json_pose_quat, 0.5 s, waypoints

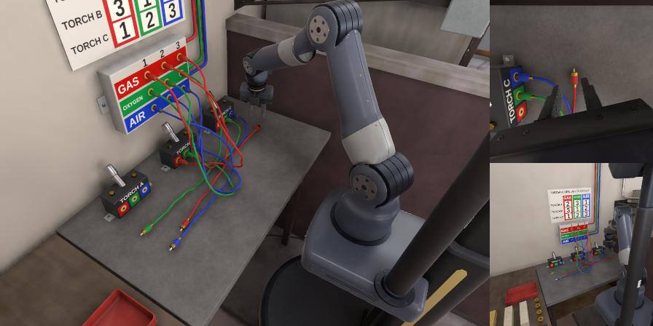R 531 -254 80, 4 -18 -98, -96 -30 1, 35. Base. Camera 88 620 748, 35 -63 -69, -86 -51 3
{"arm": {"position": [0.531, -0.254, 0.080], "rotation": [0.060, 0.802, -0.591, 0.071], "gripper": 0.035}, "base": [0.000, 0.000, 0.000]}

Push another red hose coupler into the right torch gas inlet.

{"arm": {"position": [0.542, -0.250, 0.071], "rotation": [0.059, 0.625, -0.777, 0.040], "gripper": 0.038}}
